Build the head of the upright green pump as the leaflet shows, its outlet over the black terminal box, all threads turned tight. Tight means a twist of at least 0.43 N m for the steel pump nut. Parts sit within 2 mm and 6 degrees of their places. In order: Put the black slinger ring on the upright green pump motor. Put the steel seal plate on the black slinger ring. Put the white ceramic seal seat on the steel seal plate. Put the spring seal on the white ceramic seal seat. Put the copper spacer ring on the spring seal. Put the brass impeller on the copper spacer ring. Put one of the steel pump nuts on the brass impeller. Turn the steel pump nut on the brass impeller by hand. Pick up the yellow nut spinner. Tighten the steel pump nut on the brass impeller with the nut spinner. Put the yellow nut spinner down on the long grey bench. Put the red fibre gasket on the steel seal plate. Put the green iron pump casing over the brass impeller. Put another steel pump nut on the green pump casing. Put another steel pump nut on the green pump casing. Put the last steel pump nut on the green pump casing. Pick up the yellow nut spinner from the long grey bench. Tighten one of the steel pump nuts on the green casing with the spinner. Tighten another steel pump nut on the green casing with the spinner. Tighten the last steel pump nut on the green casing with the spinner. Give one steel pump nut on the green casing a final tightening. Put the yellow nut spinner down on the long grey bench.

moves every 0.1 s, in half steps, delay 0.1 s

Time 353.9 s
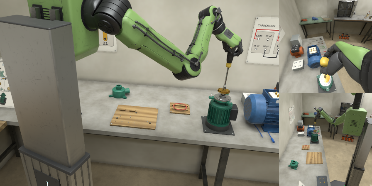C527 R607589527524586544578510438029t514523624i523566625m506568625r490543556e543586468

R509494510445432532500i501503500r500498504
R505496508446414524500m500501500r500499505
R503498510448402512500t501500500r500499505
R498498510450398502500i500501500m500501501r500499506
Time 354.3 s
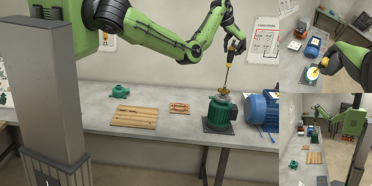C527 R607589528491599511596512474033t514522624i523570625m506570625r490541559e546576480

R494500510452396492500
R491502512453398484500r500499504
R488504508452400473500
R487504506453406465500
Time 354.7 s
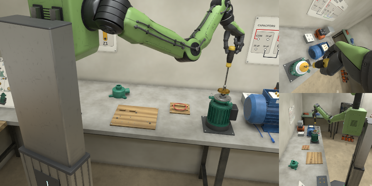C527 R607589528502596471590511542034t515522624i523571625m506571626r490540565e544576482

R488504504462424464500
R489504500475446471500
R494502500487472482500
hold
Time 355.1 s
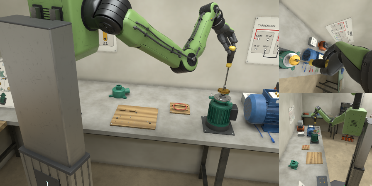C527 R606589528544580459557510581034t515522624i523571625m506571626r490540566e541585476

hold
hold
R500500500500500500500
Rt500502500i500498500m500497500
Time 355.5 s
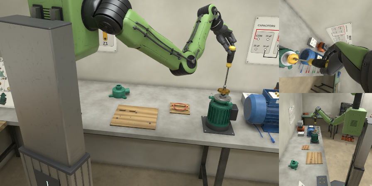C527 R606589529548578460554510583034t515522624i523571625m506571626r490540566e540586475

R500500500499502502500t500505500i500495500m500494500
R500500500501504503500
R500500500502508505500t500499500i500498500m500499500
R502500501505512508500t500507498i500498499m500497498r500500499
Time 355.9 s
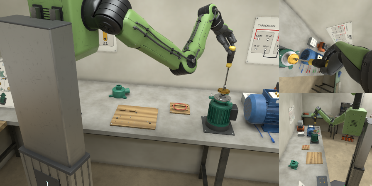C527 R606589528546579459555510583030t515523625i524568626m506567626r490540566e541586475

R504498501511524515500t501516496i499495498m500494497r500500497
R506498500517538522500t502522494i499492498m500491497
R509498499526554527500i499491498m500491497r500500497
R510498497532566529500m500490497r500500497
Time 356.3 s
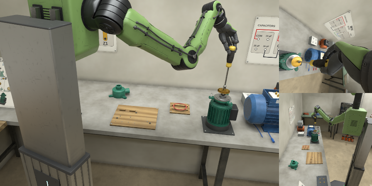C527 R607589528527588460570511570027t515525624i523568625m506567625r490540563e542582479

R508498495531566525500
R507498494526558516500r500501497
R503500497516536508500
Rm499491498r500501497
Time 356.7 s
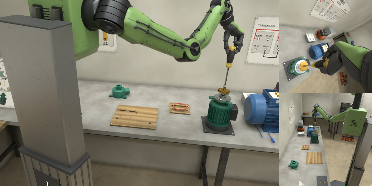C527 R607589528497597474593512535027t516525624i524567625m506566624r490541559e545575482

R499500502502502501500
hold
R501502503502502501500r500501498
R502500501511526504500
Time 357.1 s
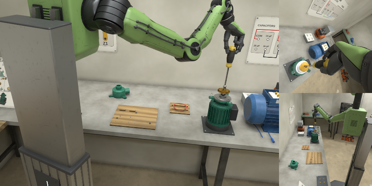C527 R607589528497597475593512534026t516525624i524566625m505566625r490541557e545575482

R501500496525556507500
R502500494535574505500
R501500492536576501500
R500500494524554499500
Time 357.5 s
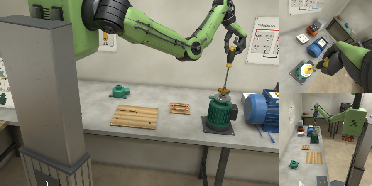C527 R608589528489599496599511497026t511525624i524566625m506567625r490542556e546574482

R499500497511524500500t509519495m500490496r500501500
hold
Rt512519495m500489496
hold
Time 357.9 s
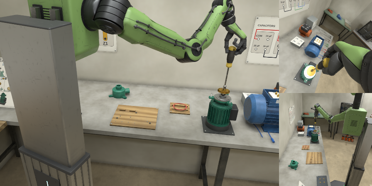C527 R608589528489599506598512482026t509526623i524565625m507568625r490543556e546575480

R500500500499500502500t506510498i499497499m499494498
R500500500497496501500t499500500i499500500m499500500
R499500502494488500500t499499500i500501500m500501500
R499500504490476498500t500498500i500503500m500503500
R496500505482460495500
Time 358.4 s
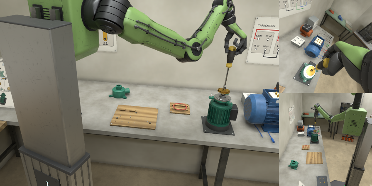C527 R608589527489599503598512486029t508524624i524566625m506569625r490543556e546575481

R495500507474440490500t500499500
R495500507471434487500t502499500i500502500r500499502
R495500507473444486500t504499500r500498506
R493500506478452485500t505500500i500502500r500497507
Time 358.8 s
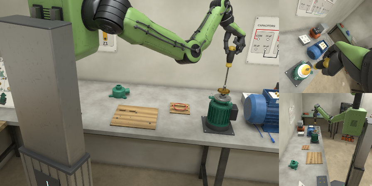C527 R607589528498599484597506522032t509523624i524569625m506571625r490543556e545577480

R494500504479454481500r500498506
R494500504483462483500r500499504
Rt501500500r500500503
hold
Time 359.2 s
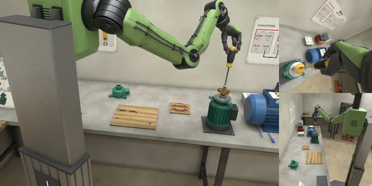C527 R607589528517594472586500551034t514522624i524571625m506571625r490540564e543581477

R501500503500500500500
hold
hold
R498498499t501504500i500496500m500496500
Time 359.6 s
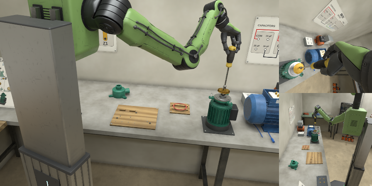C527 R607589528518594471585500553034t514522624i524571625m506571625r490540566e543582477

hold
Ri500496500m500496500
Rt501500500i499500500m500499500
Rt502517496i499493498m500492497r500500499
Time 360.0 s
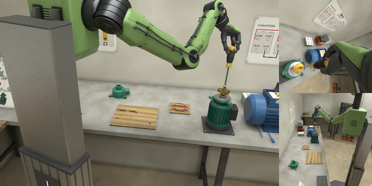C527 R607589528518594471585500553029t515524624i524568625m506568625r490540566e543582477

Rt503532489i498486496m499486494r500500497
R500500500500502500500t504539483i498481493m499481491
R500500500503508503500r500500497
R503500499509514505500t504537483i498479493m499479491r500500497
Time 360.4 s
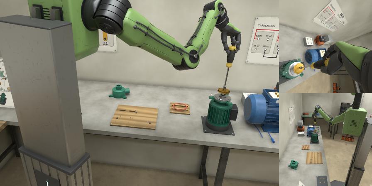C527 R607589528518594471585500553025t515528623i524567625m506568625r490540563e543582477

R503500499512522507500
R503500497514526508500r500501497
R501502496517528506500i496481493r500501497
R501502498518528505500
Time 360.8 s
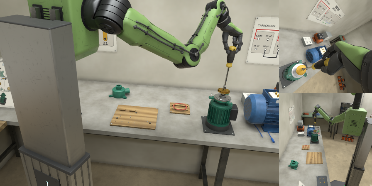C527 R607589528508597479593500536024t513527624i524565625m506567625r490541559e544580478

R501502498518528505500t507538483i497482494r500501498
R503500497515528506500
R501500496516528504500t511539482r500501498
R501502498516528504500
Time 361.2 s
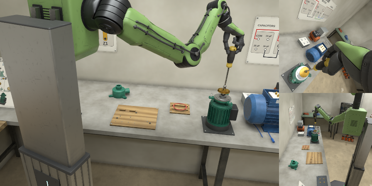C527 R607589528502599490599500517023t508527623i524563625m506568624r490542557e544579478

R499502497514524503500
R501502498510518502500t516539482i497485494r500501500
R501502498506510500500
Rt518539482
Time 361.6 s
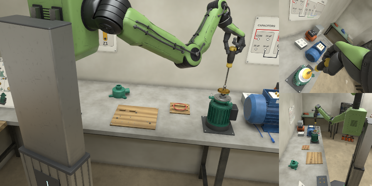C527 R607589528501600497600499505023t506527623i524562624m506568624r490543556e545579477

hold
R499502502501502503500t519540481
hold
Rt520540481
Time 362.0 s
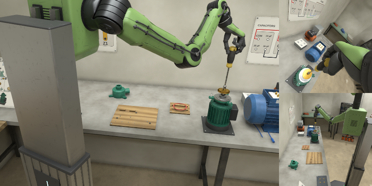C527 R607589528501600497600500505023t507527623i524563625m506568624r490543556e545580477

R500502500
R501502498506510502500t521540480i497484494
R501502498510518502500
R499502497513522501500
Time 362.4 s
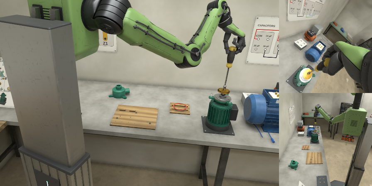C527 R607589528500600499600500501023t508527623i525563625m507568624r490543556e545579477

R499502497513520501500
R499502497509514499500t521541480i496483493
hold
hold
